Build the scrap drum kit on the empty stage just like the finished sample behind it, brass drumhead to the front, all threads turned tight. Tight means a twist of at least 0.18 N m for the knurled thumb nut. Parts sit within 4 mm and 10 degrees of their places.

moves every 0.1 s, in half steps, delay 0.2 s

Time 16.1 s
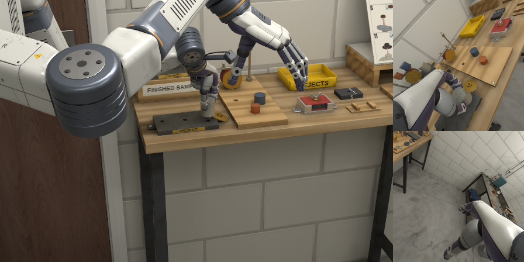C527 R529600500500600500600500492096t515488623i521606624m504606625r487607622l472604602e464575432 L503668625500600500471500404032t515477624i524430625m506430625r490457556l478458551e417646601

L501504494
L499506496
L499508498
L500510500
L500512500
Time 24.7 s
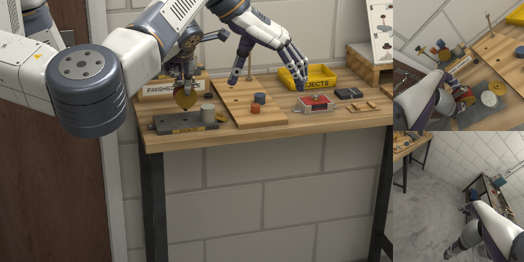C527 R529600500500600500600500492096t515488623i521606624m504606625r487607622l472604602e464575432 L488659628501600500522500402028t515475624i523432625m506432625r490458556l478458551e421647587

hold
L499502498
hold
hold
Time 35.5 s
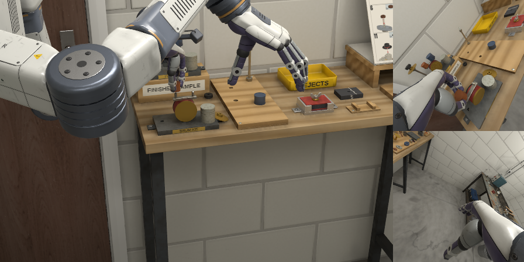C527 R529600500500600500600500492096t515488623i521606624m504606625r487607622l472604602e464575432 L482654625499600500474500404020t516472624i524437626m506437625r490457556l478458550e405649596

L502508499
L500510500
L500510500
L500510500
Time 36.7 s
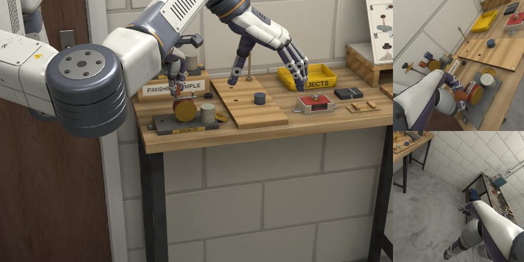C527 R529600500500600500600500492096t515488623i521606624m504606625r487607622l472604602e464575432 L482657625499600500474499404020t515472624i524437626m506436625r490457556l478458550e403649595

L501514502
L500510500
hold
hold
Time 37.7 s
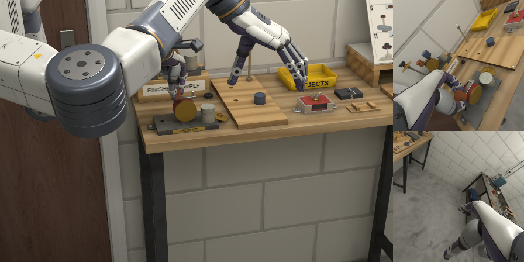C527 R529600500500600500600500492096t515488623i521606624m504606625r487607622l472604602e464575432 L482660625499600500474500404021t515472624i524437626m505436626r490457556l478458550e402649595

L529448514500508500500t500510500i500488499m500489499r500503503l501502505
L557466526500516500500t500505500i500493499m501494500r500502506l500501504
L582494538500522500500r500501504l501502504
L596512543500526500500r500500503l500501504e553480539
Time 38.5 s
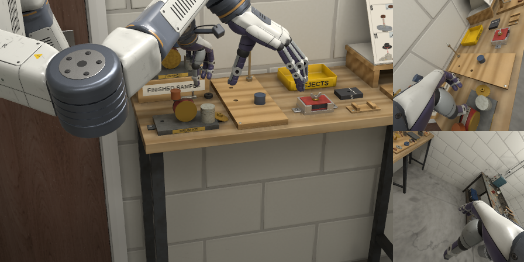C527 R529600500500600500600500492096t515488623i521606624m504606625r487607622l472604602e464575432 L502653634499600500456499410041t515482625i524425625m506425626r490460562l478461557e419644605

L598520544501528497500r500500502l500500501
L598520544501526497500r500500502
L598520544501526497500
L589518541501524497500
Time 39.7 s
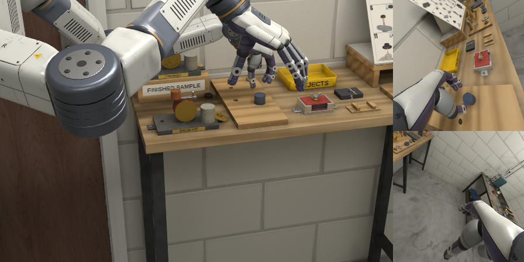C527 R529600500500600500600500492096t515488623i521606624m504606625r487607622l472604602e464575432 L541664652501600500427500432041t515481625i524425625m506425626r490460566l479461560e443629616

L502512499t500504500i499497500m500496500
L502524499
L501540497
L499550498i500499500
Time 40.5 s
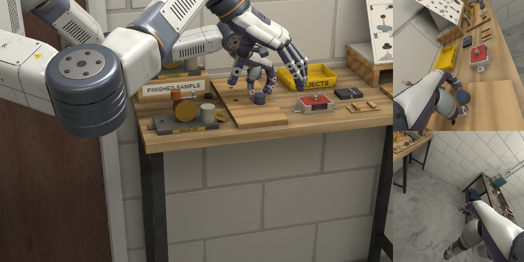C527 R529600500500600500600500492096t515488623i521606624m504606625r487607622l472604602e464575432 L541673652501600500427500432048t515485625i523422625m506422626r490460566l479461560e442630614

hold
hold
Lt500494500i500505500m500506500
hold
Lm500506500
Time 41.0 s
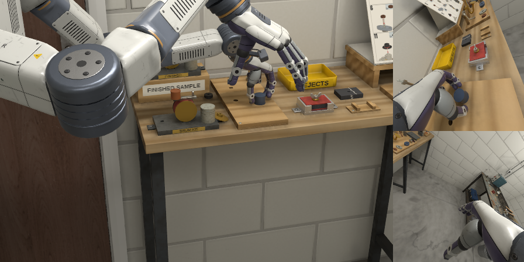C527 R529600500500600500600500492096t515488623i521606624m504606625r487607622l472604602e464575432 L541675652501600500427501432048t515485625i523422625m506422626r490460566l479461560e442630614

Lt500495500i500505500m500506500
Lt500495500m500506500
Li500505500m500506500
Lt500495500i500505500m500503500
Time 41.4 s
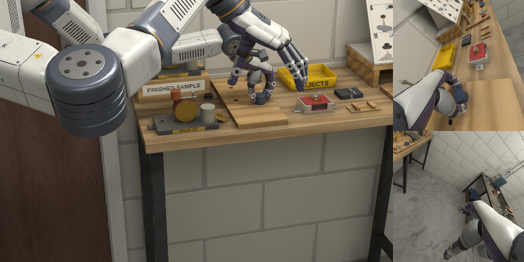C527 R529600500500600500600500492096t515488623i521606624m504606625r487607622l472604602e464575432 L541675652501600500427501432034t515478625i523429625m506430626r490460566l479461560e442630614

Lt500500499i500505500m500501499
Lt500496499i500501500m500503499
Lt501490498i500503499m500506498r500500498l500500499
Lt502485497i499504499m500507498r500500497l501500497
hold
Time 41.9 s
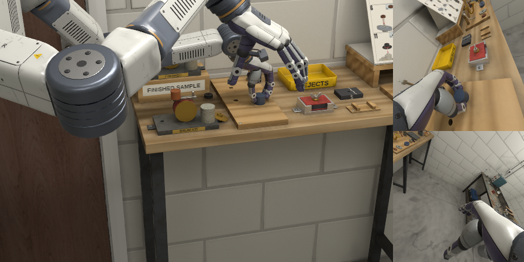C527 R529600500500600500600500492096t515488623i521606624m504606625r487607622l472604602e464575432 L541675652501600500427501432030t515477625i524433626m506432626r490460566l479461560e442630614

Li499505499m499507498r500500497
Lt501487497r500500497l501500497
hold
Lt500487497r500500497
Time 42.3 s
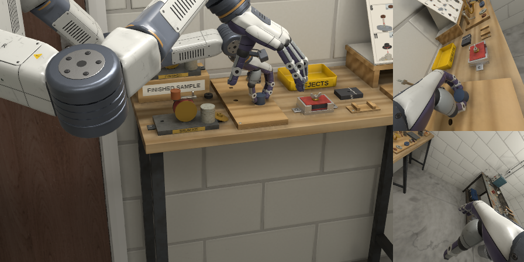C527 R529600500500600500600500492096t515488623i521606624m504606625r487607622l472604602e464575432 L541676652501600500427500432027t515475624i523432626m507433626r490460563l479461557e442630614

Lr500500497l500500498
hold
L500492500
L500480500r499499498l500499499
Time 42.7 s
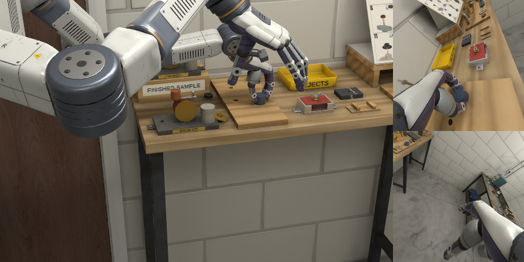C527 R529600500500600500600500492096t515488623i521606624m504606625r487607622l472604602e464575432 L541676652501600500427501432027t515475624i523432626m506433626r491460559l479461554e442630614

L492460496500496500500
L474440487500490500500
L446434474500482500500i499506498m500508497r500498499l500499499
L420442461500474500500t501485496i499507498
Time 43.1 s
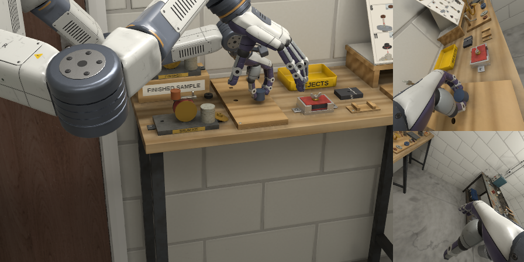C527 R529600500500600500600500492096t515488623i521606624m504606625r487607622l472604602e464575432 L540671651501600500428500431027t515475624i523432626m506433626r490460557l479460552e442630614

L402452453499468503500t501483496i499508498m500509497l500499499
L397458449499466503500t501482495m500509497r500499499l500499499
L396458451499466503500
L397460449499466503500
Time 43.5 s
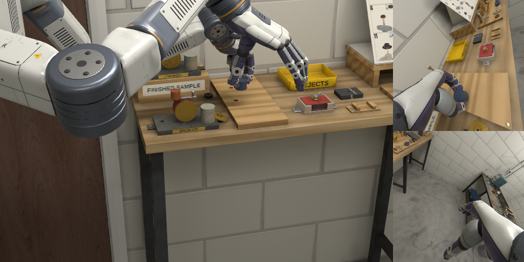C527 R529600500500600500600500492096t515488623i521606624m504606625r487607622l472604602e464575432 L525660644501600500441501419027t515475624i523433625m506433626r490458556l478459551e433637611

L398458451497466502500e458524471
L400460450497466502500e464520472
L414470460499472503500
L438492470499480503500
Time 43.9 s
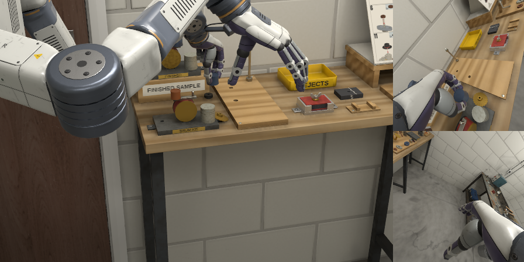C527 R529600500500600500600500492096t515488623i521606624m504606625r487607622l472604602e464575432 L504651634501600499461500408027t515475624i523433625m506433626r490457556l478458551e423643604

L467512484499488503500
L487526492
L497524499
L500514500
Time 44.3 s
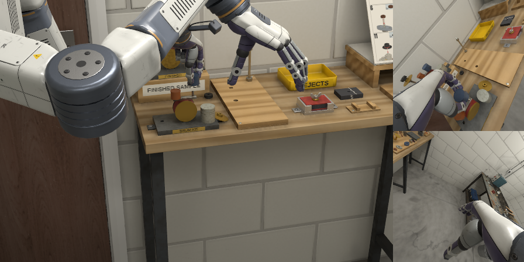C527 R529600500500600500600500492096t515488623i521606624m504606625r487607622l472604602e464575432 L494650628500600499473499404027t515475624i523433625m506433626r490457556l478458551e417646599

hold
hold
hold
L499502498
L499504498502500499500
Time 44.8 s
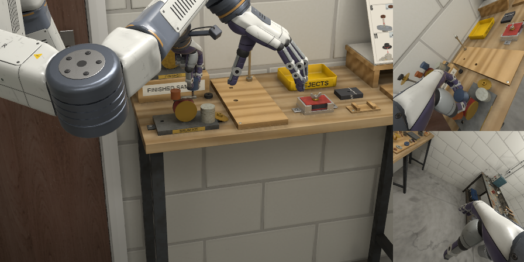C527 R529600500500600500600500492096t515488623i521606624m504606625r487607622l472604602e464575432 L493653628500600499473499404027t515475624i523433625m506433626r490457556l478458551e415647599

L499508498
L499508498
L500510500
L500510500
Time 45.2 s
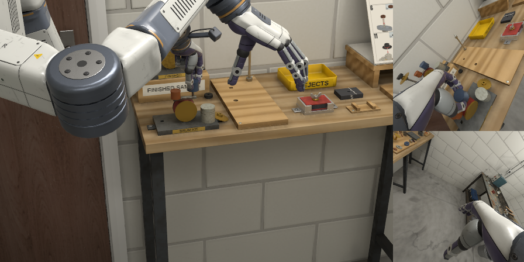C527 R529600500500600500600500492096t515488623i521606624m504606625r487607622l472604602e464575432 L493654628500600500473500404027t515475624i523433625m506433626r490457556l478458551e414647598

hold
hold
hold
L500506500
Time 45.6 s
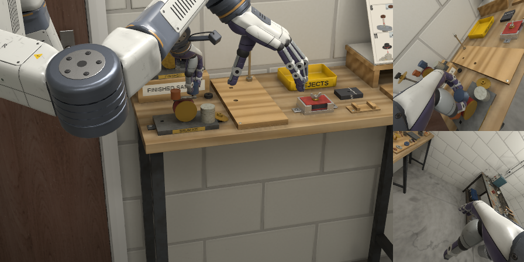C527 R529600500500600500600500492096t515488623i521606624m504606625r487607622l472604602e464575432 L493656628500600500473500404027t515475624i523433625m506433626r490457556l478458551e413647598

L500512500
L500516500
L500512500
L500508500
hold
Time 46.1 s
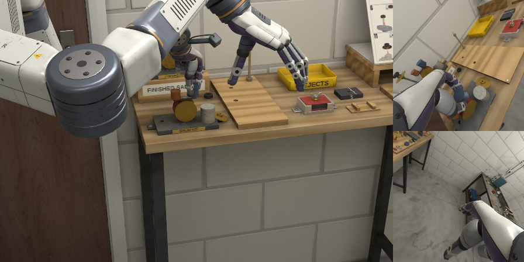C527 R529600500500600500600500492096t515488623i521606624m504606625r487607622l472604602e464575432 L493658628500600500473500404027t515475624i523433625m506433626r490457556l478458551e413647597

hold
Lt500483496i499509498
hold
Lt500491498i499504499m500505498
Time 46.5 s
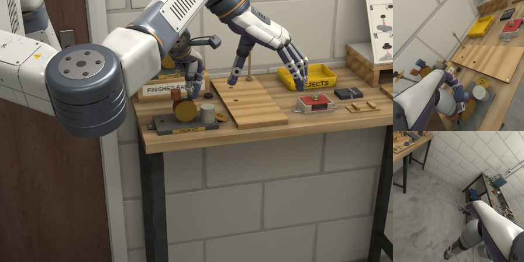C527 R529600500500600500600500492096t515488623i521606624m504606625r487607622l472604602e464575432 L493659628500600500473500404027t515474624i523433625m506433626r490457556l478458551e412648597

L500500500t501500500i500499500m500500501
L500494500t500502500i500497500m500498500
L500484500t500504500i500496500m500496500
L505464507t500509500i500491500m500489499r500501502l500501501
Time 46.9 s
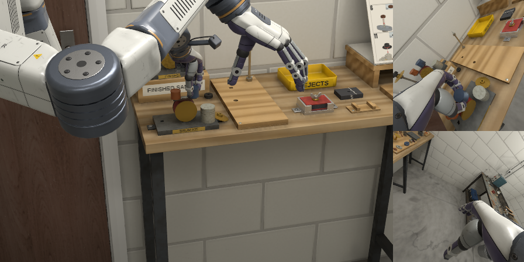C527 R529600500500600500600500492096t515488623i521606624m504606625r487607622l472604602e464575432 L493659628500600500473500404029t515476624i524432625m506432626r490457556l478458551e412648597

L512444518500502500500r500502506l501503503
L527442542500504500500t501505500i500495500m500494500r500502505l501502505e549480539
L545458569500508500500m500499500
L558474588500510500500r500500502l500500502
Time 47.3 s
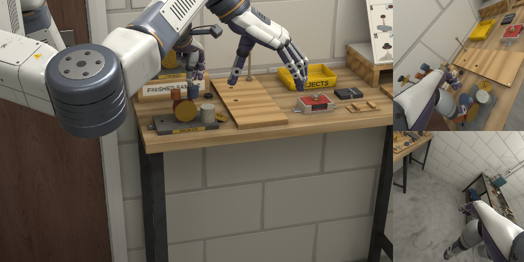C527 R529600500500600500600500492096t515488623i521606624m504606625r487607622l472604602e464575432 L495651630500600500472500404046t515484625i524423626m506422626r490459559l478460553e416646599

L563482595500510500500r500500502l500499503
L563484598500510500500
L561484596500510500500r500500502l500500503
L563484595502510499500r500500502
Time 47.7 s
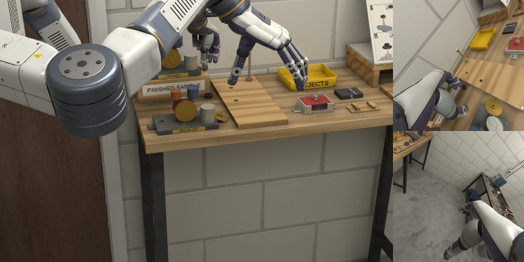C527 R529600500500600500600500492096t515488623i521606624m504606625r487607622l472604602e464575432 L506646647500600500466499406047t515484624i524423625m506422626r490460562l478460557e426641609

L563484595502510499500r500500502
L564484597502510499500r500500502
L563484595502510499500l501500501
L564484597502512499500
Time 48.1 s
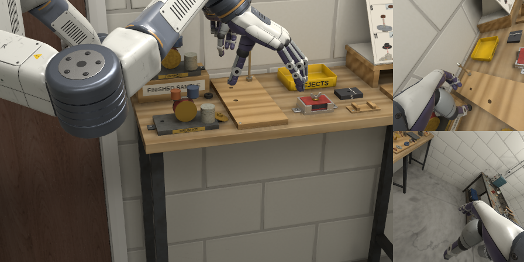C527 R529600500500600500600500492096t515488623i521606624m504606625r487607622l472604602e464575432 L518642666499600500460499408047t515484624i524423625m506422626r490460565l478461559e437632618

L563484595502512499500
L558486588501510497500
L551490577501508497500
L535502554502506499500
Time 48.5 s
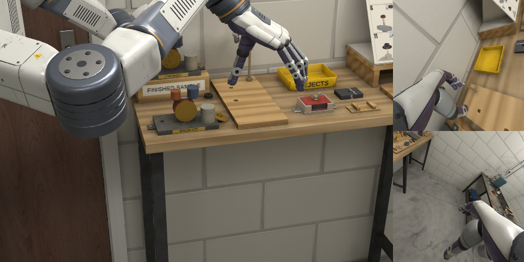C527 R529600500500600500600500492096t515488623i521606624m504606625r487607622l472604602e464575432 L530639685498600500453499412047t515484624i524423625m506422626r490460566l479461560e447618627

L518516526
L506520508
L502514499
hold
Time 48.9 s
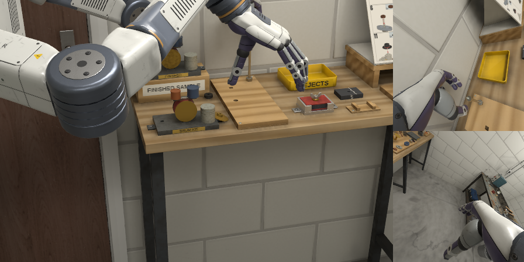C527 R529600500500600500600500492096t515488623i521606624m504606625r487607622l472604602e464575432 L536640695499600500450499413047t515484624i524423625m506422626r490460566l479461560e455605631

hold
hold
L500510500t500495500i500505500m500506500
L502522499
L501540497500498500500t500495500i500505500m500506500
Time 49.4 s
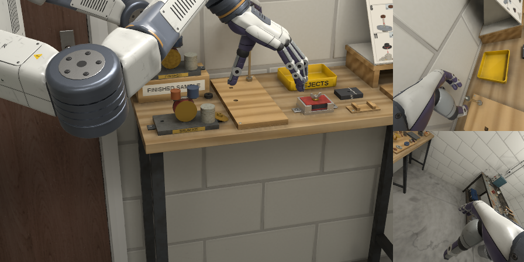C527 R529600500500600500600500492096t515488623i521606624m504606625r487607622l472604602e464575432 L536641694499600500450500413047t515484624i524423625m506422626r490460566l479461560e454606631

L501550497t500496500i500504500m500504500
L499548498i500502499m500502499
L500532500t500490498i500505499m500506498r500500498l500500498
L500516500t500497500i500502500m500502500r499500500l500501500
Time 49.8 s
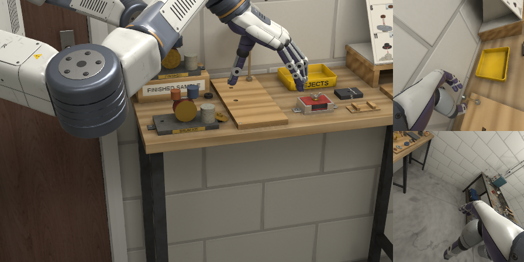C527 R529600500500600500600500492096t515488623i521606624m504606625r487607622l472604602e464575432 L537648694499600500451500413035t515479624i524428625m506429626r490460566l479461560e454607630

Lt500493498i500504499m500504499r500500499l500500498
Lt500503501i500498501m500497501r500500501l500500501
Lr500500501
hold
Lt500496500i500505500m500504500
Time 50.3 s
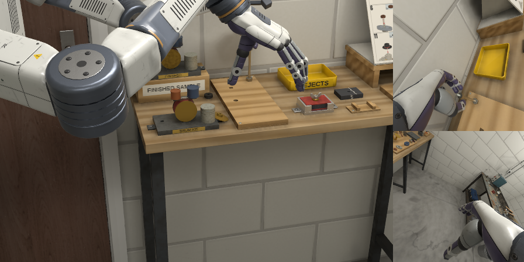C527 R529600500500600500600500492096t515488623i521606624m504606625r487607622l472604602e464575432 L536652694499600500451500413024t516472623i524433624m506433624r490460565l479461558e454608630

hold
Lt500495500i500506500m500505500
Lt500496500i500506500m500505500
Li500505500m500505500
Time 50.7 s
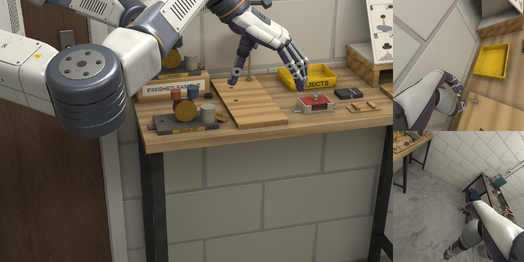C527 R529600500500600500600500492096t515488623i521606624m504606625r487607622l472604602e464575432 L537652694499600500451500413023t515472624i524434626m506434625r490460566l479461560e454608630

Lt499496500i500506500m500505500
Lt499496500i500506500m500505500
Lt500496500i500506500m500505500
Lt500501500i500503500m500502500
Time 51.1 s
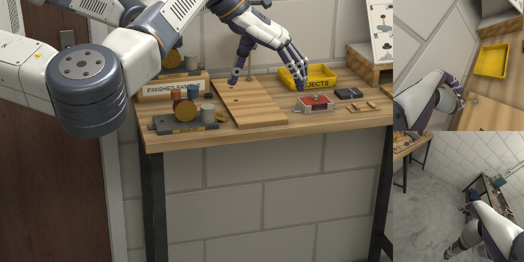C527 R529600500500600500600500492096t515488623i521606624m504606625r487607622l472604602e464575432 L537652694499600500451500413013t515468624i524441626m506439625r490460566l479461560e454608630

Lt501495499i499502499m500501499r500500499l500500499
L500502500t501491497i499503498m500502498r500500497l500500497
hold
Lt501491498i499505499m500504499r500500497
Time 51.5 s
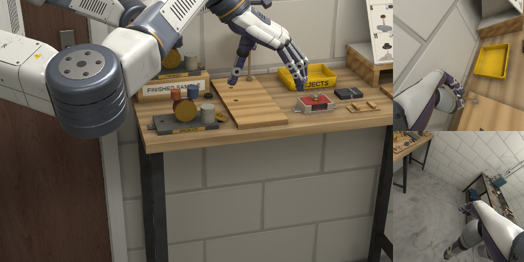C527 R529600500500600500600500492096t515488623i521606624m504606625r487607622l472604602e464575432 L537652694499600500451500413010t515468625i524444626m506442626r490460566l479461560e454608630

Lt500493499r500500497l501499498
Ll501499498
Lr500500497l501499498
Lr500499498l500500498
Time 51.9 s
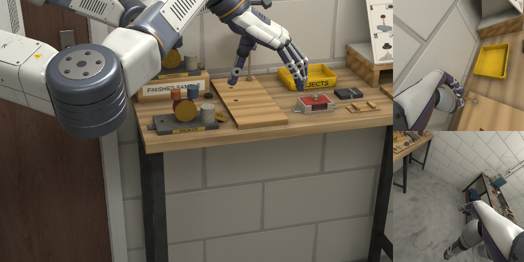C527 R529600500500600500600500492096t515488623i521606624m504606625r487607622l472604602e464575432 L537652694499600500451500413009t515466625i524444626m506442625r490460562l479460556e454608630

hold
hold
L500490500
L497476499
L486454490
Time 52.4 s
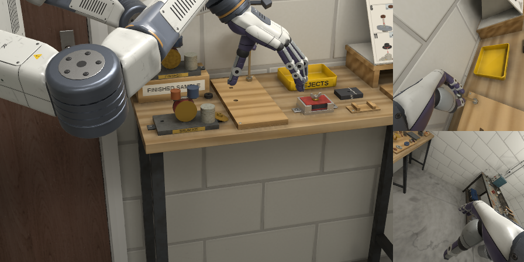C527 R529600500500600500600500492096t515488623i521606624m504606625r487607622l472604602e464575432 L537652694499600500451500413009t515467625i524444626m506442626r490459559l479460554e454608630

L469442476
L447450454t501492497r500499499l500499499
L425468437500502500500t501491497
L414482431e421576491
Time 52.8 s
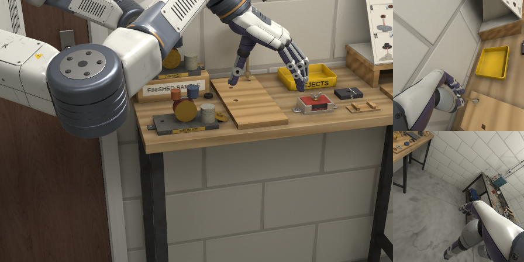C527 R530600500500600500600500492096t515488623i521606624m504606625r487607622l472604602e464575432 L534645692499600500451500413009t515467625i524444626m506442626r490459559l479460554e451611630

L411484428498502501500r500499499
L411484428
L411482428498502501500
L411484428
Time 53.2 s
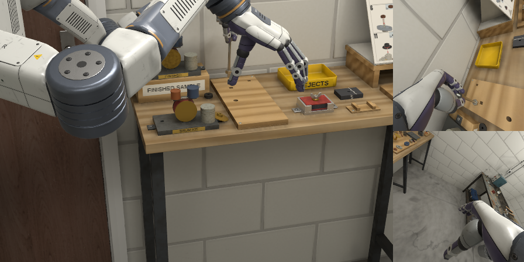C527 R529600500500600500600500492096t515488623i521606624m504606625r487607622l472604602e464575432 L519640679500600501450501413008t515466625i524444626m506442626r490458558l478459553e437626627

L411484428498502501500
L411484428
L411482428498502501500
L414482428
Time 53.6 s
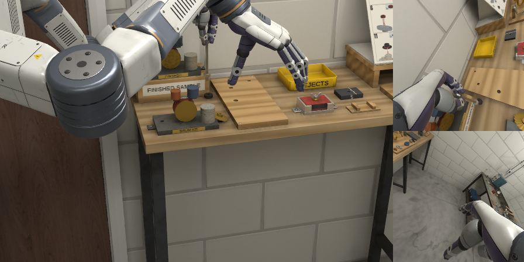C527 R529600500500600500600500492096t515488623i521606624m504606625r487607622l472604602e464575432 L501637665500600501449501414008t515466625i524444626m506442626r490457558l478459553e423635623

L414484428498502501500
L419494422
L428508416498502501500e441522463
L448528410e439522454
